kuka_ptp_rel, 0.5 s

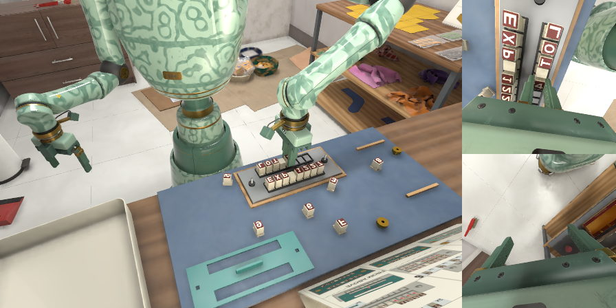R joints 6 -1 12 101 134 127 123, 365 -303 2, 0 0 -100, 0 100 0, 110. L joints 36 78 -77 122 -147 71 -24, 271 362 49, 0 0 -100, -84 -54 0, 19. Torso joints 374. Base. Camera 829 348 585, -70 -19 -69, -22 97 -5

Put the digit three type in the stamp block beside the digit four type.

L: PTP_REL {A1 0.25, A2 0.30, A3 0.14, A4 0.37, A5 0.22, A6 0.44, A7 -0.24}
L: GRIP(33.9)
